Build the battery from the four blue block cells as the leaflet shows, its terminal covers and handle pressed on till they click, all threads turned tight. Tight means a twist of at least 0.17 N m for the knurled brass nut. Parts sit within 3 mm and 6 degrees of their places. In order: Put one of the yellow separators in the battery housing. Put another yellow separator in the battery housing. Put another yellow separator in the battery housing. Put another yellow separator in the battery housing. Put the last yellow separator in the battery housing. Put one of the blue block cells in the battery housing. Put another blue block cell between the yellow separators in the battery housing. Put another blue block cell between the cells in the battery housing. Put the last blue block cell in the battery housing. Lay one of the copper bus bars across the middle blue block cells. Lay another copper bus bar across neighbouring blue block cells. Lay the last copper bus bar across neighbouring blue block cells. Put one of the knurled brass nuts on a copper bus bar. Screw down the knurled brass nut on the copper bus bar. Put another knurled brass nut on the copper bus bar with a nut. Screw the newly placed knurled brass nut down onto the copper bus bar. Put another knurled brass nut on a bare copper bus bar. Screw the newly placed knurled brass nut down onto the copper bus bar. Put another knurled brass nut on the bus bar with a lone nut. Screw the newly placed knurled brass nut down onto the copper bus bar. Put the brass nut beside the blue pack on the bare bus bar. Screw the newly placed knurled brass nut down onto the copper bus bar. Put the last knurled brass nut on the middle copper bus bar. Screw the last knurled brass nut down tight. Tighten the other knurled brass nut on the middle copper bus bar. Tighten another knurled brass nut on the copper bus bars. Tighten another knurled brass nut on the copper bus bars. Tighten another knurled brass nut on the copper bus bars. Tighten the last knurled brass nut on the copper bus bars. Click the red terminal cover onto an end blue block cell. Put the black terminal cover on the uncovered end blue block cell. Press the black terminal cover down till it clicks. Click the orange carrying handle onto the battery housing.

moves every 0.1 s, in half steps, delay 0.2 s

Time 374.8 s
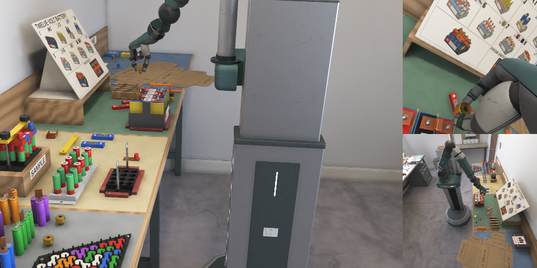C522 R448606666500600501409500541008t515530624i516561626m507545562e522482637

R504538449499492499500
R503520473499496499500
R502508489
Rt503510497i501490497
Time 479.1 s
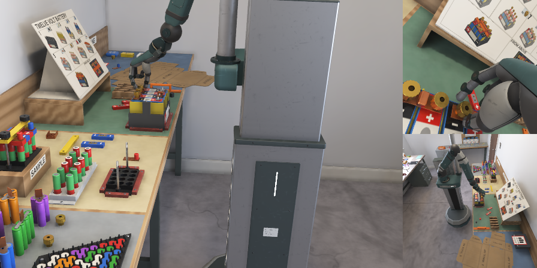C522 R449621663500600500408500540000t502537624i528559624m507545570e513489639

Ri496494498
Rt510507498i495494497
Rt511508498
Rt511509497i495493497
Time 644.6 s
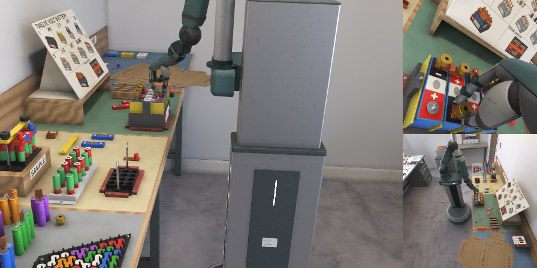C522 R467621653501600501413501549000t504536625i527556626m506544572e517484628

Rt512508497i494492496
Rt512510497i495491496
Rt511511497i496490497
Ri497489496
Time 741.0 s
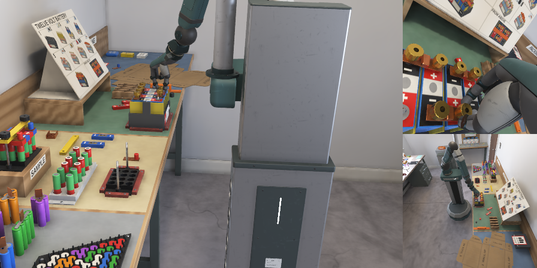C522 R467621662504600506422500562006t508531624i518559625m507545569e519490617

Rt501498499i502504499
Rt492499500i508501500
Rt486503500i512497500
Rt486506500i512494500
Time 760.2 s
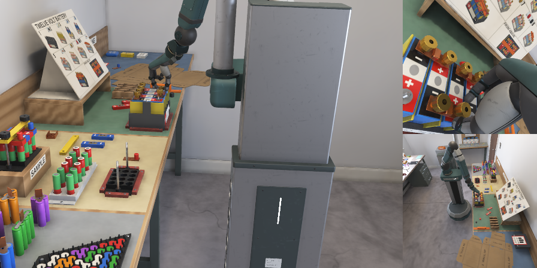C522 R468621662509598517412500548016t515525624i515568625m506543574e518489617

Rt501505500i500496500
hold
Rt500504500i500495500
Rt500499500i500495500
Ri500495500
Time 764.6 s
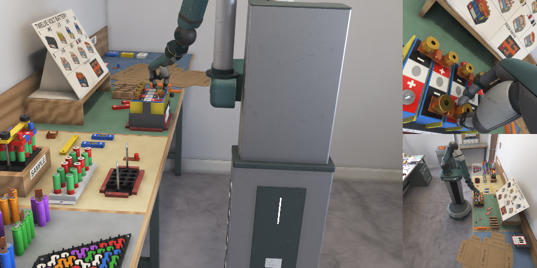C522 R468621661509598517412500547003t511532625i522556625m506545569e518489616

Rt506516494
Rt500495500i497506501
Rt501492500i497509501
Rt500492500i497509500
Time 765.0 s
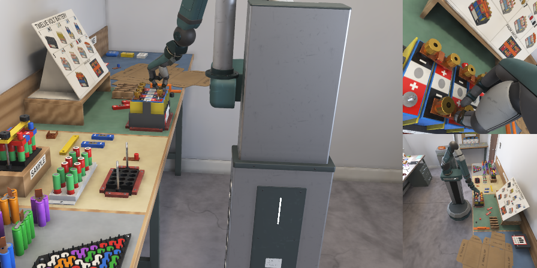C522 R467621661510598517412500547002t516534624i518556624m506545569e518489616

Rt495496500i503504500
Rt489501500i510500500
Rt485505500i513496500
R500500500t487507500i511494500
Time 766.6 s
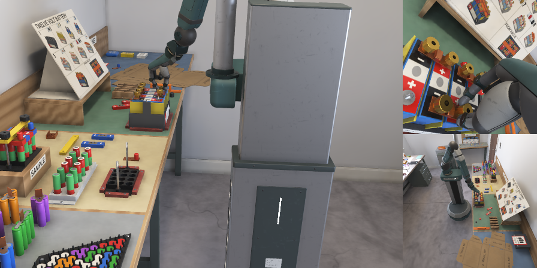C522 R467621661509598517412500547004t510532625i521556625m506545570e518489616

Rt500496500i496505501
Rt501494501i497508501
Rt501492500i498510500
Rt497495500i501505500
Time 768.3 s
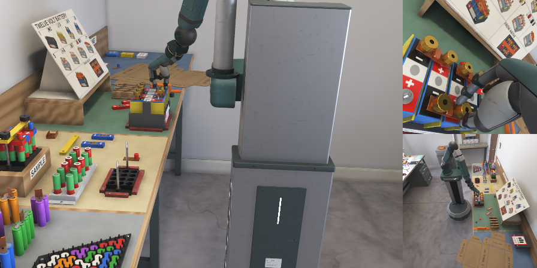C522 R468621662509598517412500548002t508533625i525555625m506545570e518489617

hold
Rt509515495i497489495
hold
Rt499498500i499506501
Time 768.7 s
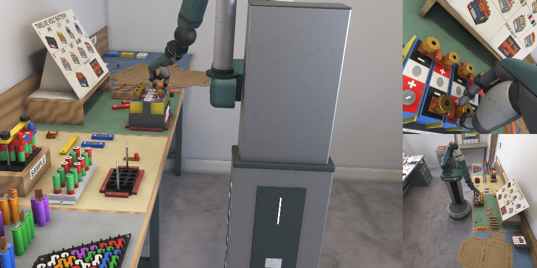C522 R468621661509598517412500547003t511532625i522556624m506545570e518489616

Rt497495500i501509501
Rt493494500
Rt492499499i504503500
Rt492502500i507498500
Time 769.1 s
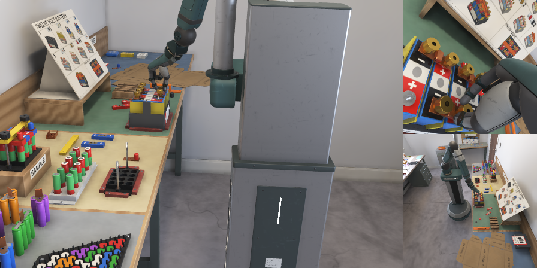C522 R467621662509598517412500548008t514530625i521561625m506545570e518489616

Rt491505500i508495500
Rt494506500i505494500
Rt501509500i499492499
Rt509513498i494487496
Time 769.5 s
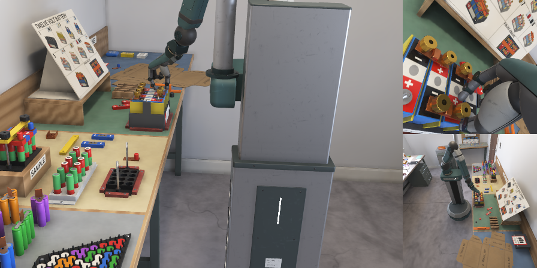C522 R468621662509598517412500548009t503530625i528562625m506545570e518489617

Rt513515497i492485494
Rt515510498i495490496
Rt514509499i495490496
hold
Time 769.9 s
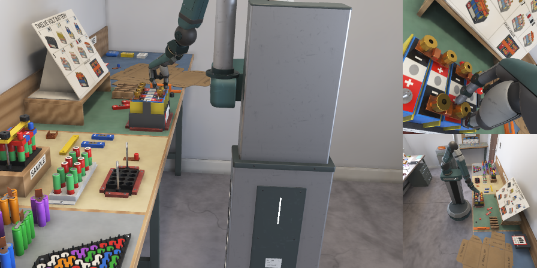C522 R468621662509598517412500548000t502536624i527555624m506545570e518489617

hold
Ri496490496
Rt514511498
hold
hold
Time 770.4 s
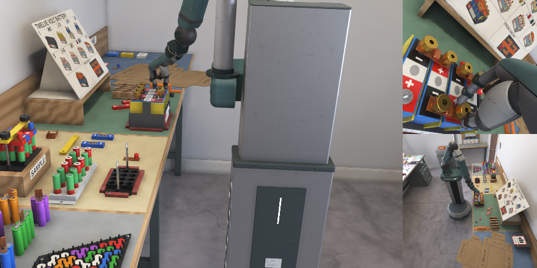C522 R468621662509598517412500548001t504534625i525555625m506545570e518489617

hold
Rt505515496i497489495
Rt499508498i500496498
Rt493501499i503504500
Rt493498499i504506501
Rt497497499i500507501
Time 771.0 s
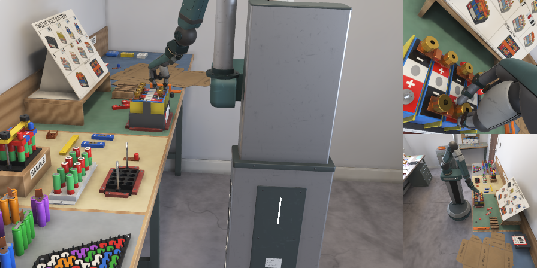C522 R468621662509598517412500548003t508533625i525555624m506545570e518489616

Rt505495499i494507500
Rt511495500i490505500
Rt510496500i490503500
Rt499501500i500500501m500500501
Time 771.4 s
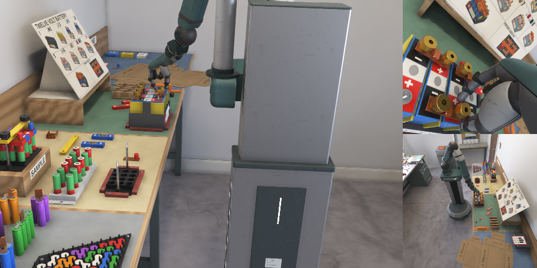C522 R468621662509598517412500548009t505530624i526563625m506545570e518489617

Rt502500500i497501500m500499504
Rt503500500m500499504
R500500500499502501500t504498500i497502500m500499503
R501500501492512506500i499502500
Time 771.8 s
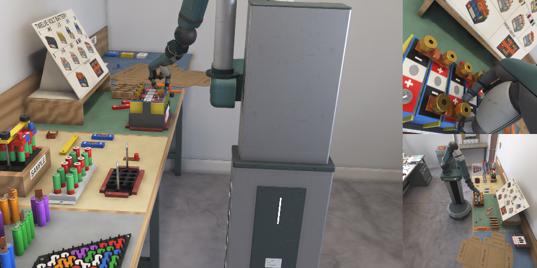C522 R468621662509598517412500548013t511527624i519566626m506545571e518489617

R502500504486524509500i499501500
R503500506483530512500
R503500503483530512500
R501500501490518507500
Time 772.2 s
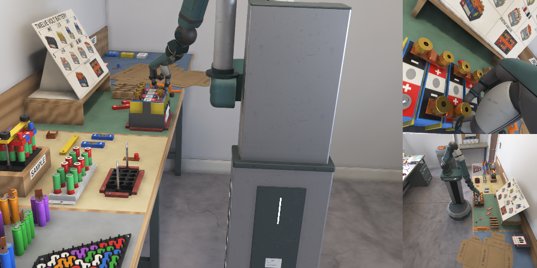C522 R468621662507599511417500555015t515526625i516568625m506544574e519489617

R501500501496508502500
hold
R500500500500500500500
Rt500506500i500495500
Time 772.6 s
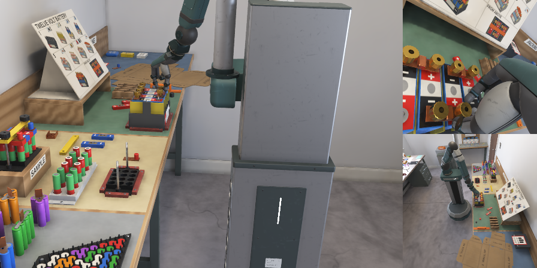C522 R468621663502600502425500566015t515526624i515568625m506544574e519489618

hold
Rt500506500i500495500
Rt501500500i500494500
Rt501504499i501496499
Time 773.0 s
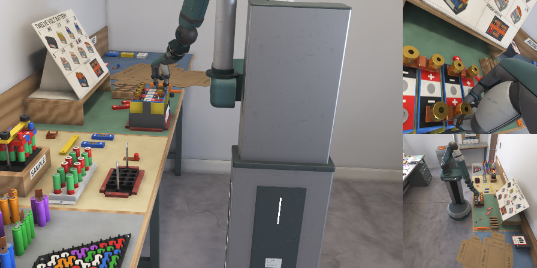C522 R468621663502600502425500566010t515529625i515564626m506544574e519490618

Rt501510497i502491497m500500498
Rt501517495i502486495m500500497
Ri502485495m500500497
Rt501516495m500500497
Rm500500497
Rm500500497
Rt500511497i502490497m500500497
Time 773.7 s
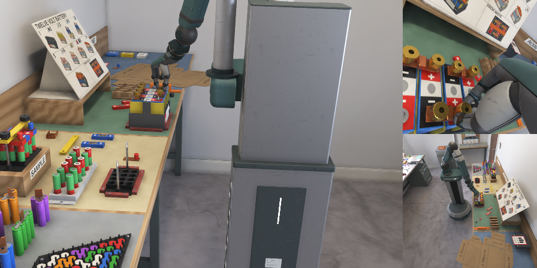C522 R468621663502600502425500566007t516531624i515562625m507544570e519490618

Rt500507498i501493498m500500497
Rm500500497
Rm500500497
Ri501493498m500501498
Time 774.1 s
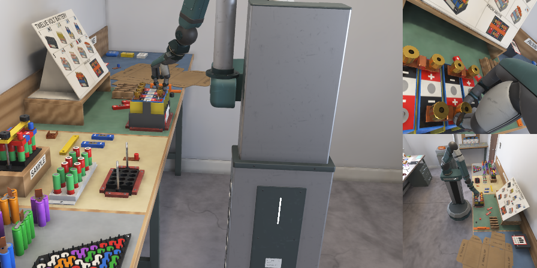C522 R468621663502600502425500566007t516531624i516562625m507544567e519490618

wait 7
Rt501508498i502492498m500500501
Rt500496500i500504500m500500502
Rt498495500i501505500m500500503
Rt493497500i505503500m500500503
Rt488502500i511499500
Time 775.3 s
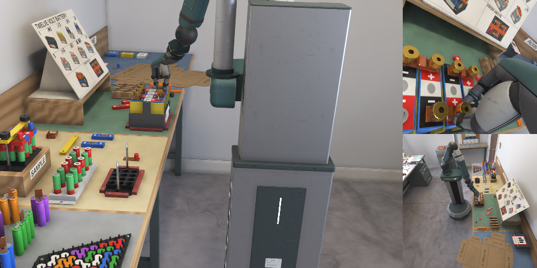C522 R468621663502600502425500566009t516530624i516563625m507545565e519490618

Rt487506500i513494500m500500502
Rt491507500i508493500
Rt500510500i501491499m500500502
Rt508514498i494487496
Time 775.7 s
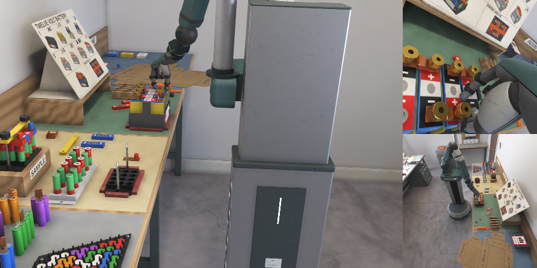C522 R468621663502600502425500566010t504529624i527564626m507545568e519490618

Rt512516497i492484494
Rt514510498i494490496
Rt514510498
Rt514511497m500500501
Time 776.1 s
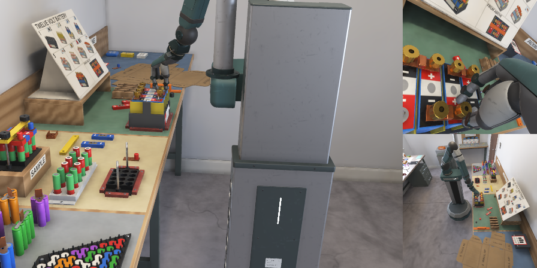C522 R468621662502600502425500566000t503536624i527556625m507545570e519490618

Ri496490495
Rt513514495i495489495
Ri495489495
Rt513516494i495488495
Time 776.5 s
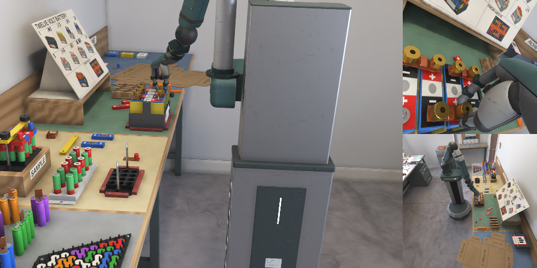C522 R468621662502600502425500566002t507534625i524557625m507545570e519490617

hold
hold
Rt508499500i497504501
Rt508496500i497507501
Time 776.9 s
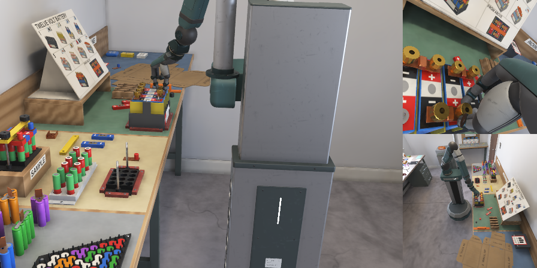C522 R468621662502600502425500566005t509532624i519559625m507545571e519490618

Rt507495500i498507500
Rt498497500i503504500
Rt490500500i509500500
Rt485505500i513496500
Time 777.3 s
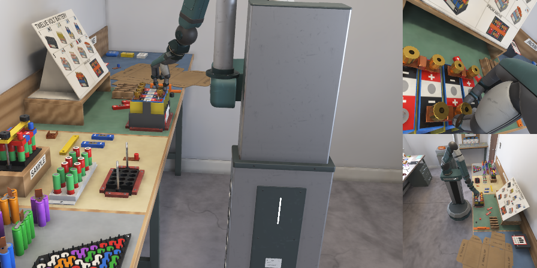C522 R468621662502600503425500566011t516528624i515565626m507545571e519490618

Rt487507500i512493500
Rt496509500i505492499
Rt506513499i497488497
Rt512516497i492484495
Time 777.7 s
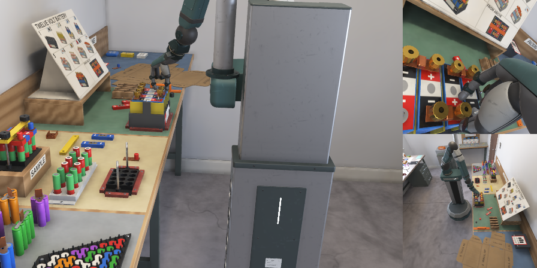C522 R468621663502600502425500566009t502530625i528563626m507545571e519490618

Rt515511498i494489496
hold
Ri495490496
Rt512512496i495490495
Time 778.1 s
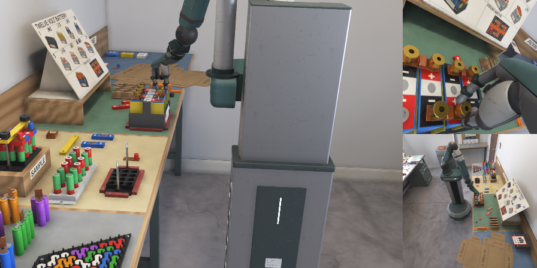C522 R468621662502600502425500566000t504536625i527556625m507545571e519490618

Rt512513495i494489495
Rt513514495
Rt512516494i495489495
Rt512517494
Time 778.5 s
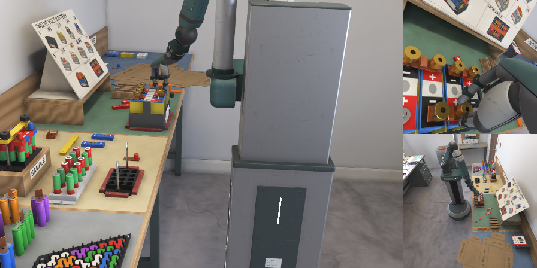C522 R468621662502600502425500566002t507533625i524556625m507545571e519490617

Rt513518494
Rt508517495
Rt507510497i499493497
Rt508499500i498503500
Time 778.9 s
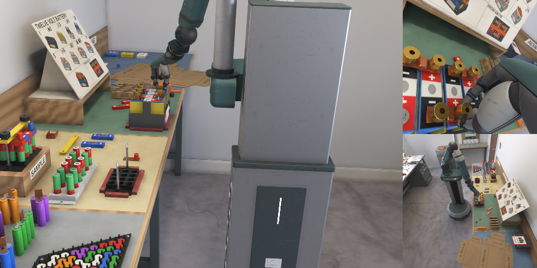C522 R468621662502600502425500566006t510531624i518560625m507545571e519490618

Rt508495500i497507500
hold
Rt501497500
Ri500502500
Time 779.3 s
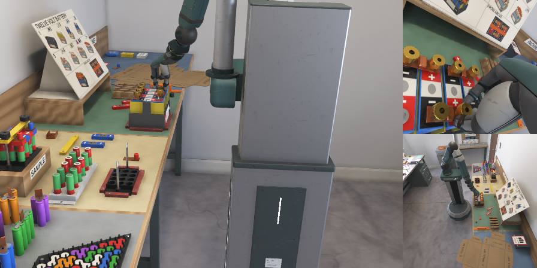C522 R468621663502600503425500566011t515528624i516564625m507545571e519490618

hold
Ri500500501
Rt499500500m500499503
Rm499499504
Rt499500500i500501500
R501500499504492496500
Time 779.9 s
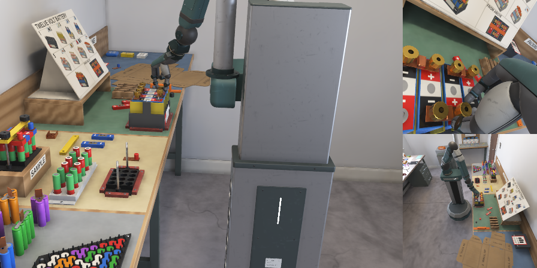C522 R468621663502600502425500566015t516526624i515567626m507544572e519490618

R500500497511480491500
R498500496510482493500
hold
R500498500
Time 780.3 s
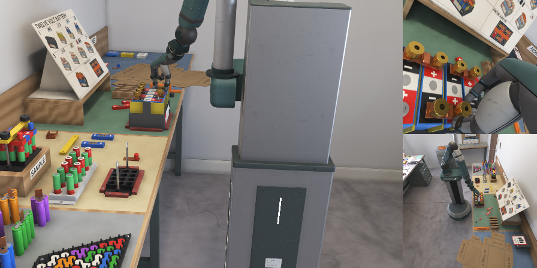C522 R468621662506600507420500560016t515525624i515568626m506544575e519489617

R500498500500500500500
R500500500t500503500i500495500
Rt500505500i500493500
Rt500505500i501493499
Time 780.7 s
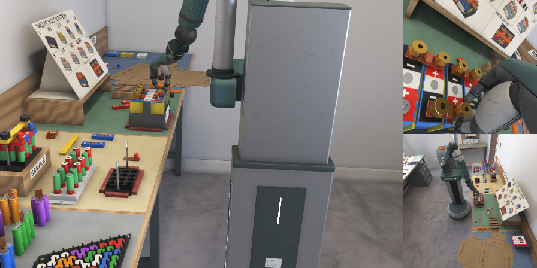C522 R468621662506599508419500558016t515526624i515568626m506544575e519489617

Rt500504500i501492499
Rt500501500i501496499
Rt500506498i501491497m500500498
Rt501513496i502486495m500500497
Rt501515495i502483494m500500497
Rm500500497
Rm500500497
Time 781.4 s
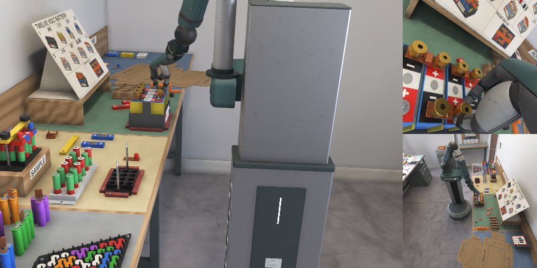C522 R468621662506599508419500558007t516531624i516561625m506544572e519489617

Rm500500497
Rm500500497
hold
Rm500500497
hold
Rm500500497
hold
Rm500500497
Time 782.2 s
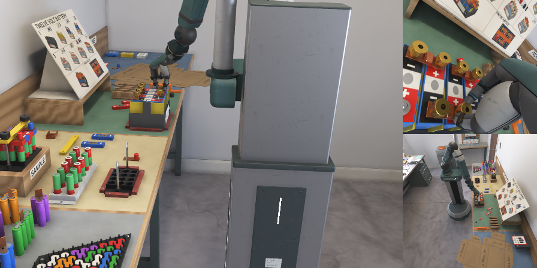C522 R468621662506599508419500558007t516531624i515561625m506544566e519490617

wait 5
Rt501512496i502488496m500500501
Rt500499500i500501500m500500502
Rt499495500i500505500m500500503
Rt495496500i504503500
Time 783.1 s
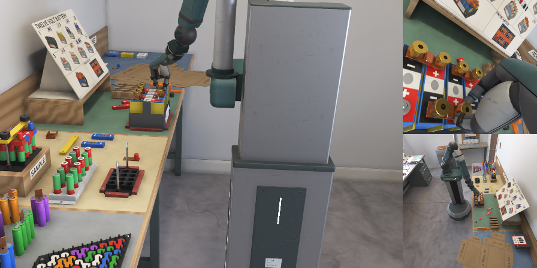C522 R468621662506599508419500558007t516531624i515561625m506544563e519490617

Rt490500500i509500500m500500502
Rt487504500i512496500m500500502
Rt489506500i510494500
Rt498509500i504492499m500500502
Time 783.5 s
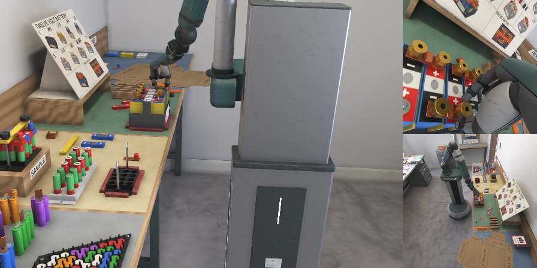C522 R468621662506599508419500559012t508528624i522565626m506544566e519489617

Rt507513499i497488497
Rt512516497i493484495
Rt514511498i494489496
hold
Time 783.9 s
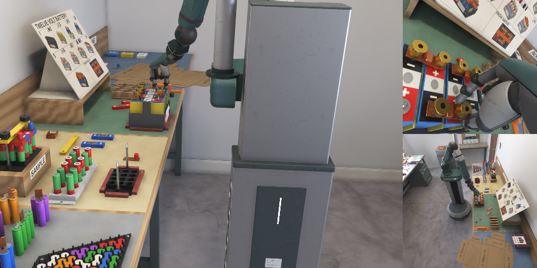C522 R468621662506599508419500559000t503535624i527555625m506544568e519489617

Rt513511497i495489495m500500501
Rt511513496i495489495
Rt511514495i494489495
Rt511515494
